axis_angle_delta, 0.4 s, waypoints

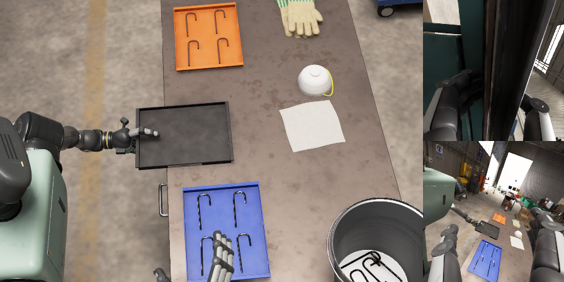R 438 -153 576, -20 98 -7, 89 21 41, 126, tips 0 -75 145, 23 74 147, 0 74 147, -23 74 147. L 311 538 4, 100 -8 1, -1 0 100, 36, tips 0 27 145, 23 -26 146, 0 -27 147, -23 -26 146. Camera 502 -667 1738, 0 56 -83, 100 -7 -5

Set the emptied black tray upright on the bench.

right position: 0.0 0.0 0.0; rotation: 0.13 -0.99 -0.03 0.1
left position: -0.1 0.1 0.2; gripper: 4.1; thumb: 0.0 0.3 0.0; index: 0.0 -0.2 0.0; middle: 0.0 -0.1 0.0; ring: 0.0 -0.1 0.0
